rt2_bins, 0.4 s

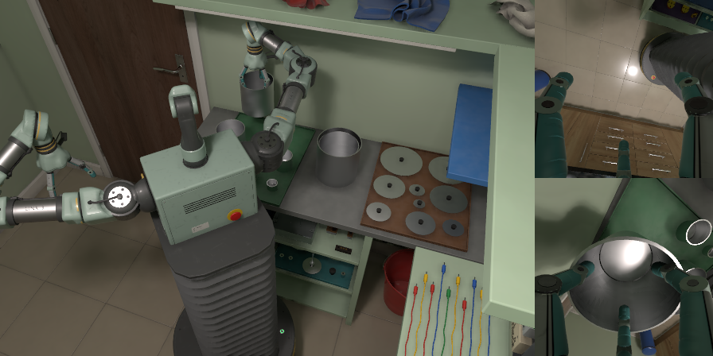R 574 -410 279, 1 -1 -100, -73 68 -1, 88, tips 0 -53 147, 43 26 149, -45 27 149. L 294 370 332, 0 0 -100, 0 -100 0, 142, tips 0 82 147, 71 -41 147, -71 -41 147. Base. Camera -833 151 1351, 62 -26 -74, -42 -91 -3

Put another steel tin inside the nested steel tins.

0 97 111 147 128 127 130 0 128 128 128 128 127 129 129 128 129 128 128 128 128 128 128 0 128 128 128 128 128 128 128 128 128 128 128 128
